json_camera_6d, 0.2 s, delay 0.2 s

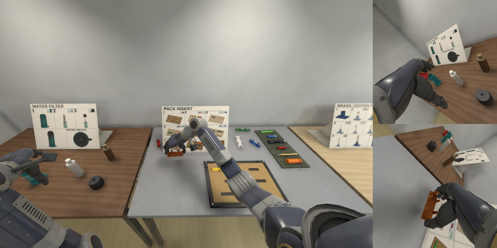R -61 161 712, -2 70 71, -100 1 -3, 81, tips 15 0 124, 21 101 124, 4 92 125, -12 91 122, -26 89 109. L -514 154 440, -24 57 78, 60 72 -34, 96, tips 15 12 123, 21 -106 124, 4 -106 125, -13 -107 122, -28 -104 102. Base. Head -13 37. Camera 642, 0 -80 -60
{"right": {"position": [-0.061, 0.161, 0.712], "rotation": [0.030, 0.709, -0.704, -0.999, 0.008, -0.034], "gripper": 0.081, "thumb": [0.015, 0.000, 0.124], "index": [0.021, 0.101, 0.124], "middle": [0.004, 0.092, 0.125], "ring": [-0.012, 0.091, 0.122], "little": [-0.026, 0.089, 0.109]}, "left": {"position": [-0.514, 0.154, 0.440], "rotation": [0.759, -0.389, 0.522, 0.603, 0.722, -0.339], "gripper": 0.096, "thumb": [0.015, 0.012, 0.123], "index": [0.021, -0.106, 0.124], "middle": [0.004, -0.106, 0.125], "ring": [-0.013, -0.107, 0.122], "little": [-0.028, -0.104, 0.102]}, "base": [0.000, 0.000, 0.000], "head": [-0.220, 0.643]}

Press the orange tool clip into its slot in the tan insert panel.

{"right": {"position": [0.041, 0.170, 0.701], "rotation": [0.018, 0.705, -0.709, -1.000, 0.006, -0.019], "gripper": 0.066, "thumb": [0.017, 0.018, 0.124], "index": [0.019, 0.085, 0.126], "middle": [0.004, 0.091, 0.125], "ring": [-0.013, 0.091, 0.122], "little": [-0.027, 0.093, 0.108]}, "left": {"position": [-0.514, 0.154, 0.440], "rotation": [0.759, -0.389, 0.522, 0.603, 0.722, -0.339], "gripper": 0.096, "thumb": [0.015, 0.012, 0.123], "index": [0.021, -0.106, 0.124], "middle": [0.004, -0.106, 0.125], "ring": [-0.013, -0.107, 0.122], "little": [-0.028, -0.104, 0.102]}, "base": [0.000, 0.000, 0.000], "head": [-0.220, 0.643]}
